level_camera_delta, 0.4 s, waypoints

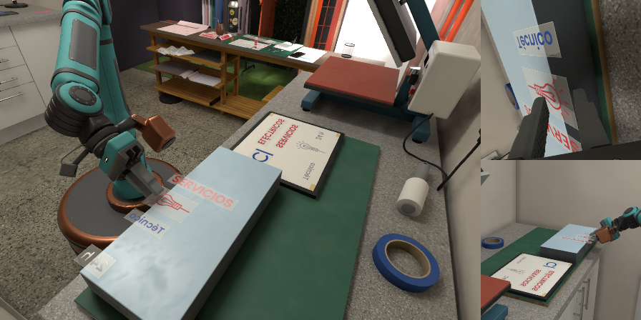R -158 393 373, 71 59 -40, -51 81 29, 26. Camera 474, 3 63 78, 100 -5 0

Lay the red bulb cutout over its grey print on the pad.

R500488500500500500500
